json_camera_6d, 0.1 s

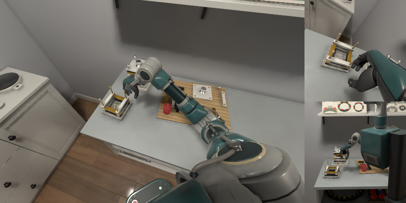R -102 -37 652, -1 63 78, -79 -48 38, 28, tips 15 26 125, 24 68 126, 6 69 125, -9 41 66, -22 39 59. Base. Head -26 54. Camera 672, 0 -59 -81
{"arm": {"position": [-0.102, -0.037, 0.652], "rotation": [-0.614, 0.607, -0.504, -0.789, -0.485, 0.378], "gripper": 0.028, "thumb": [0.015, 0.026, 0.125], "index": [0.024, 0.068, 0.126], "middle": [0.006, 0.069, 0.125], "ring": [-0.009, 0.041, 0.066], "little": [-0.022, 0.039, 0.059]}, "base": [0.000, 0.000, 0.000], "head": [-0.459, 0.936]}

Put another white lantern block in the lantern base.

{"arm": {"position": [-0.066, -0.040, 0.660], "rotation": [-0.742, 0.514, -0.430, -0.670, -0.584, 0.459], "gripper": 0.028, "thumb": [0.015, 0.026, 0.125], "index": [0.024, 0.068, 0.126], "middle": [0.006, 0.069, 0.126], "ring": [-0.009, 0.041, 0.067], "little": [-0.022, 0.039, 0.059]}, "base": [0.000, 0.000, 0.000], "head": [-0.459, 0.936]}
